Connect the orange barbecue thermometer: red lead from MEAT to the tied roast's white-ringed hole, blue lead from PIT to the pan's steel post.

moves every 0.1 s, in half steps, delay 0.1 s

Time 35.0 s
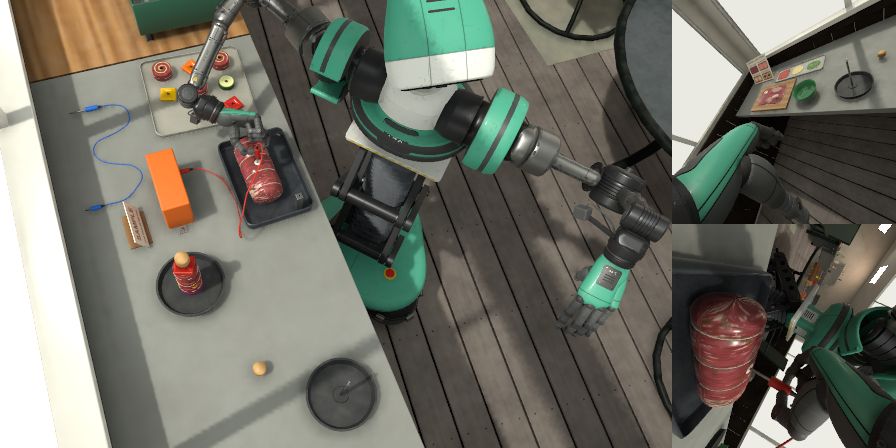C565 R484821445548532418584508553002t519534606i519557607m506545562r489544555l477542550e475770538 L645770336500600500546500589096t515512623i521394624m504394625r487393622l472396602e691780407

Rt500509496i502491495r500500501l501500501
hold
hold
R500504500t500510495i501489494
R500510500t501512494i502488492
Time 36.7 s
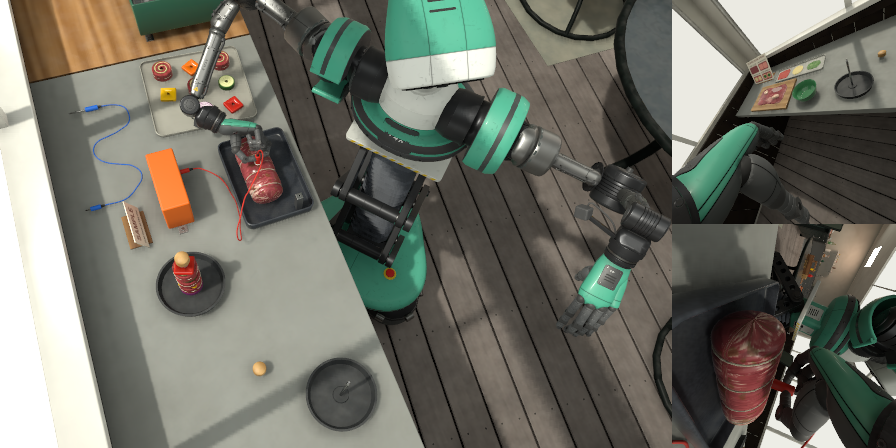C565 R484832445546542421587499550001t515536604i518558607m506545562r489544556l478542551e471770534 L646770336500600500546500589096t515512623i521394624m504394625r487393622l472396602e691780407

R500516500500500500500
hold
hold
R498508501490498503500
R498502501481494504500
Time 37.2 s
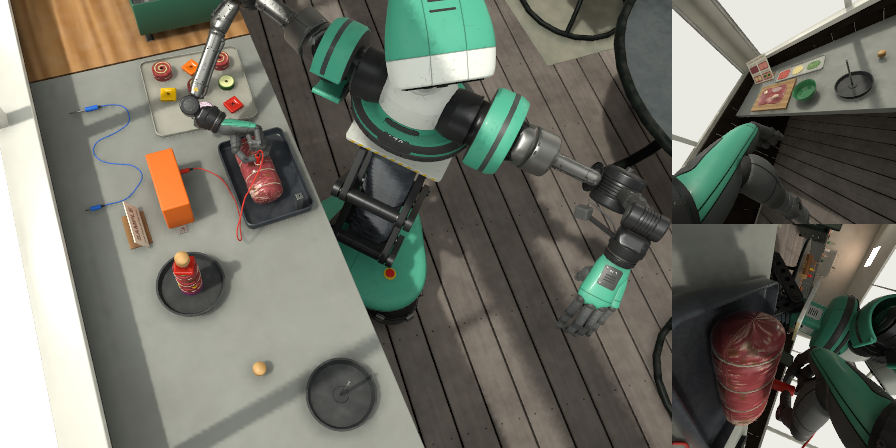C565 R484832445546541421587499550000t515536604i518558607m506545562r489544556l478542551e471770534 L646770336500600500546500589096t515512623i521394624m504394625r487393622l472396602e691780407

R500498500480494505500
R500496500484496504500
R500496500490498503500
hold
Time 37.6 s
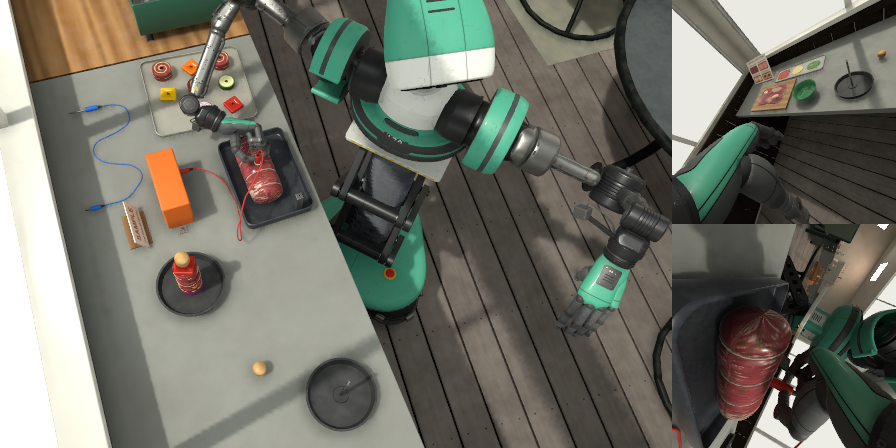C565 R484831445548533419585507553001t518536605i519557608m506545562r489544556l478542551e472770535 L645770336500600500546500589096t515512623i521394624m504394625r487393622l472396602e691780407

hold
Rt502518490i504482488
Rt500506497i501493497
Rt500499500i500500501
Rt500499500i500501500
Rt500498499i500501499
Rt500498500i500502499
R500500500t500494500i500506499m500499502r500499501l500499501
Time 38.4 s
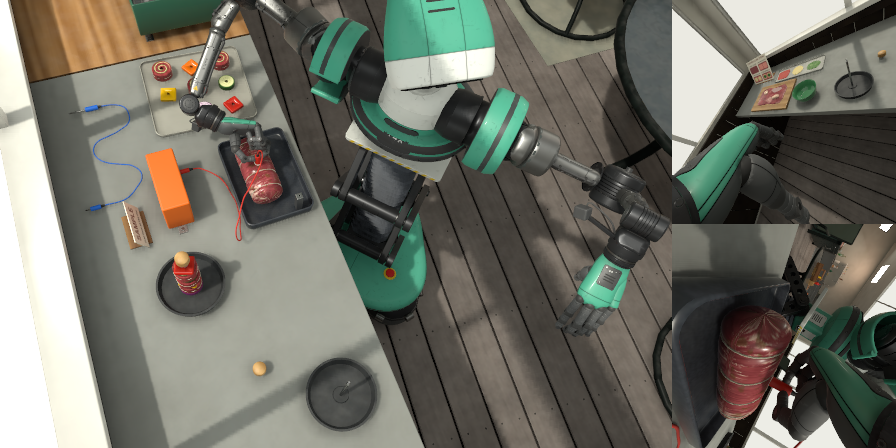C565 R484831445548532418585508553004t518534606i518560608m506545562r489544556l478542551e472770535 L645770336500600500546500589096t515512623i521394624m504394625r487393622l472396602e691780407

Rt499492501i499508500m500499505r500499502l500500503
Rt499494501i499506500m500499506r500498504l501498505
Rt499498501i499502500m500500506r500498507l501499503
Rt500501500m500500506r500499504l501498505
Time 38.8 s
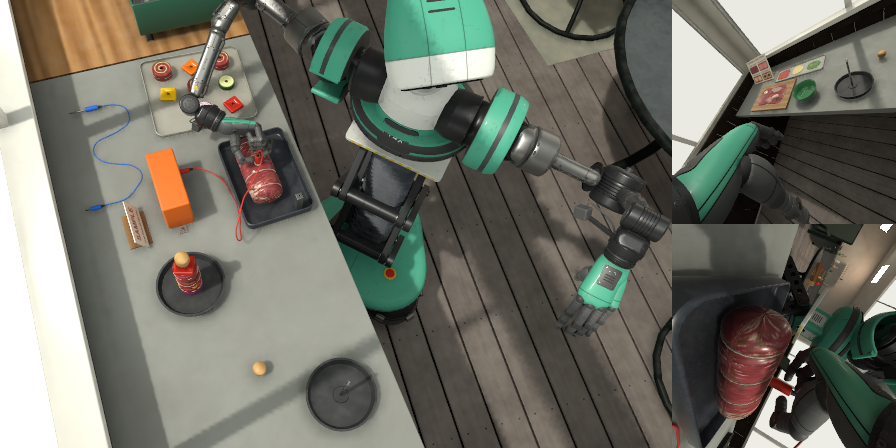C565 R484831445548532418585508553014t517526606i518567608m506544567r490542558l478541554e472770535 L645770336500600500546500589096t515512623i521394624m504394625r487393622l472396602e691780407

R497496504m500500505r500501503l501499504
R492490511m500499504r500500502l501499503e510504510
R488482523
R484474529m500500501l500500501
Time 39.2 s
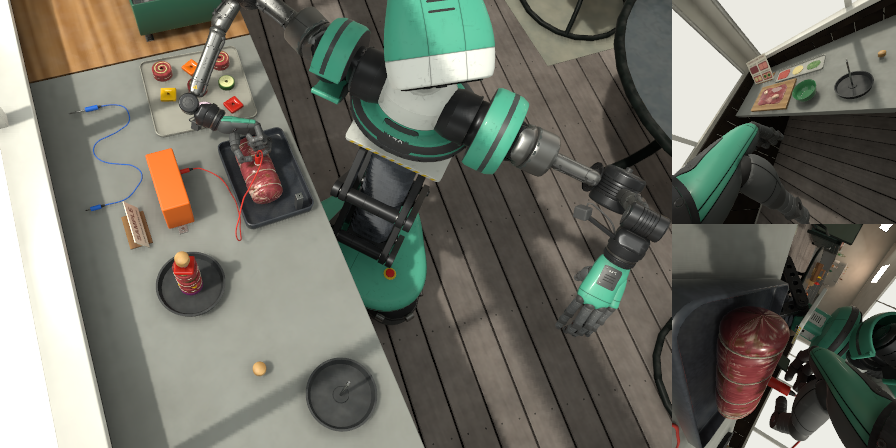C565 R483830446548532418585508553013t517527606i517567608m506544573r490542563l479539559e473771536 L645770336500600500546500589096t515512623i521394624m504394625r487393622l472396602e691780407

R478466535r500499501
R472464536502500503500
R463466528508504509500r500499501
R454472512515508519500r500500501
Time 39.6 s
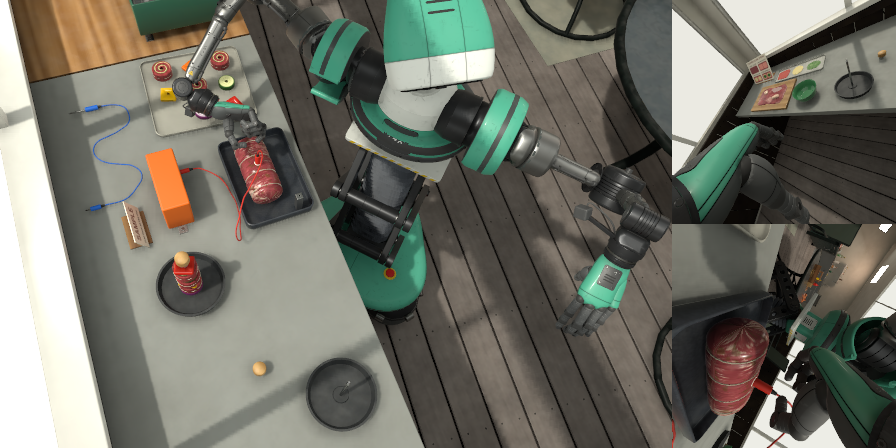C565 R478823453547533418585509552013t517527606i517567608m506544574r490540565l478539560e477769540 L645770336500600500546500589096t515512623i521394624m504394625r487393622l472396602e691780407

R441478494524510530500
R431482479530512538500e484496488
R425484469536510544500e471498477
R423488465538508547500e457500460
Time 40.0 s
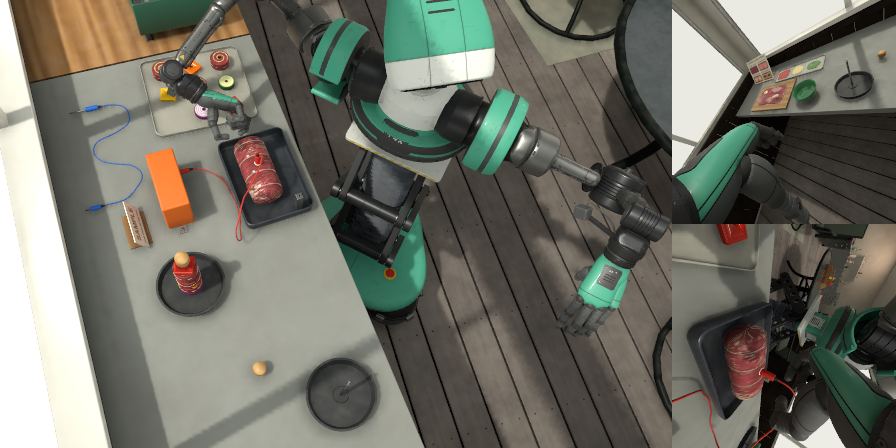C565 R466819453533554423585518549013t517527606i517567608m506544574r490540566l478539560e478767540 L645770336500600500546500589096t515512623i521394624m504394625r487393622l472396602e691780407

R422494463540502551500
R421494462540498551500
R421496462541492548500
R422498463543486547500
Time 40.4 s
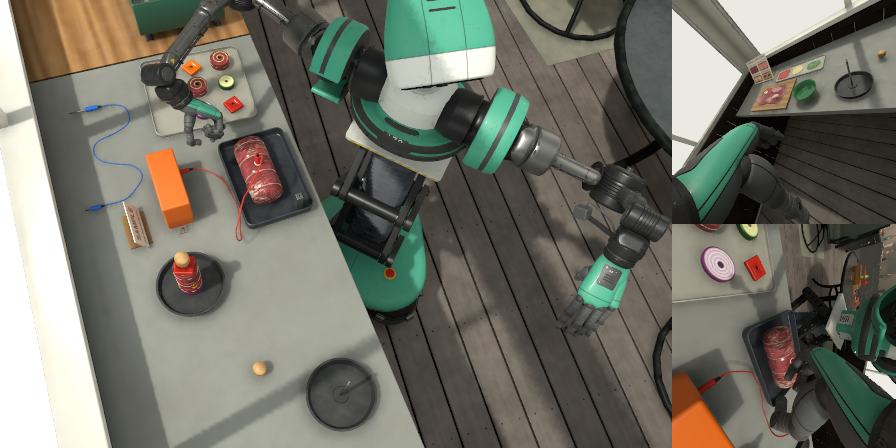C565 R448818446508581441577533555013t517527606i517567608m506544574r490540566l478539560e467767530 L645770336500600500546500589096t515512623i521394624m504394625r487393622l472396602e692780407

R422500463543480547500
R422502463539478545500
R431504468535476538500
R439506473528474530500
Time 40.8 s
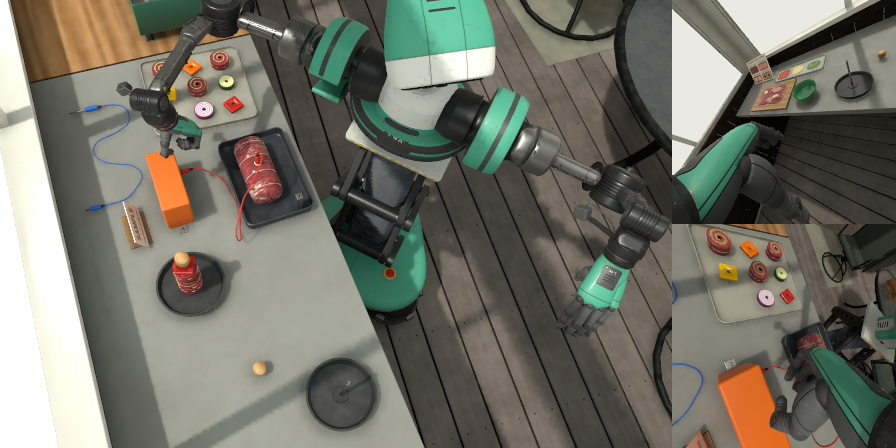C565 R431819439485593466557537574013t517527606i517567608m506544574r490540566l478539560e457772511 L645770336500600500546500589096t515512623i521394624m504394625r487393622l472396602e692780407

R442506475526472526500e483502436
R433508471530466529500e486486434
R421510466531458531500e489486431
R412520462532452528500e492498429
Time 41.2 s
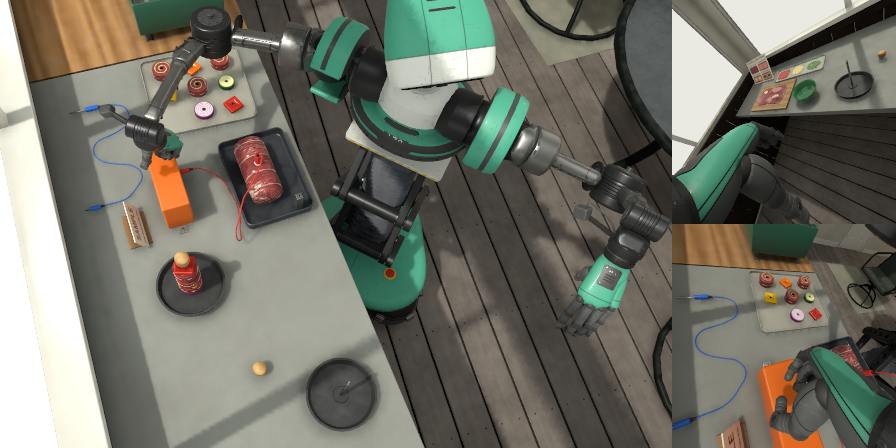C565 R417820434471594480533529590013t517527606i517567608m506544574r490540566l478539560e453773496 L645770336500600499546500589096t515512623i521394624m504394625r487393622l472396602e692780407

R411530460531446522500e496504436
R409540461528444517500
R411548465524444510500
R423554470519450505500
